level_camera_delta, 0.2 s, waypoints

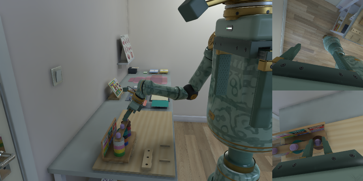R -70 467 947, -53 84 8, 15 0 99, 29. L 152 110 274, 0 100 0, 1 0 100, 110. Base. Camera 611, -1 31 95, 100 3 0

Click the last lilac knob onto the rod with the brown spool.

R502494500500499499504 L501501500500500500500
